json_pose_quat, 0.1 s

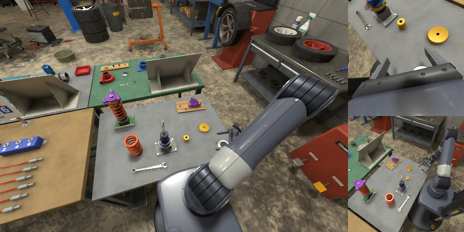R 292 -226 96, 39 63 -67, 85 -53 0, 98. Base. Head -16 52. Camera 13 132 802, 60 -17 -78, -27 -96 0
{"arm": {"position": [0.292, -0.226, 0.096], "rotation": [0.198, -0.799, -0.443, -0.356], "gripper": 0.098}, "base": [0.000, 0.000, 0.000], "head": [-0.272, 0.902]}

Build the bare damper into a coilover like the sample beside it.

{"arm": {"position": [0.282, -0.275, 0.082], "rotation": [0.197, -0.800, -0.439, -0.357]}}
